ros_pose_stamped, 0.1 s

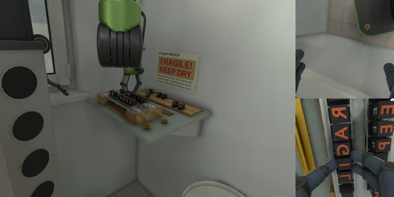R 385 -82 79, -6 3 -100, -91 41 7, 20, tips 0 -19 145, 12 17 147, -12 17 146. L 153 193 52, 32 -11 -94, -88 32 -34, 126, tips 0 75 145, 12 -74 147, -12 -74 147. Base. Camera -312 -472 309, 87 37 -31, 41 -91 4
right_pose: {position: {x: 0.3853, y: -0.0825, z: 0.0792}, orientation: {x: 0.541, y: -0.840, z: -0.030, w: 0.016}}
right_gripper: {position: 0.0195}
right_thumb: {thumb_x: 0.0000, thumb_y: -0.0193, thumb_z: 0.1451}
right_index: {index_x: 0.0115, index_y: 0.0173, index_z: 0.1467}
right_middle: {middle_x: -0.0115, middle_y: 0.0173, middle_z: 0.1465}
left_pose: {position: {x: 0.1532, y: 0.1931, z: 0.0519}, orientation: {x: -0.564, y: 0.807, z: -0.142, w: 0.102}}
left_gripper: {position: 0.1261}
left_thumb: {thumb_x: 0.0000, thumb_y: 0.0752, thumb_z: 0.1454}
left_index: {index_x: 0.0115, index_y: -0.0741, index_z: 0.1465}
left_middle: {middle_x: -0.0115, middle_y: -0.0741, middle_z: 0.1465}
base: {forward: 0.0000, left: 0.0000, turn_left: 0.000}

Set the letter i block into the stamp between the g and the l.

right_pose: {position: {x: 0.3853, y: -0.0830, z: 0.0790}, orientation: {x: 0.541, y: -0.840, z: -0.030, w: 0.015}}
right_gripper: {position: 0.0045}
right_thumb: {thumb_x: 0.0000, thumb_y: -0.0173, thumb_z: 0.1442}
right_index: {index_x: 0.0115, index_y: 0.0153, index_z: 0.1457}
right_middle: {middle_x: -0.0115, middle_y: 0.0163, middle_z: 0.1465}
left_pose: {position: {x: 0.1531, y: 0.1931, z: 0.0519}, orientation: {x: -0.564, y: 0.807, z: -0.141, w: 0.102}}
base: {forward: 0.0000, left: 0.0001, turn_left: 0.000}
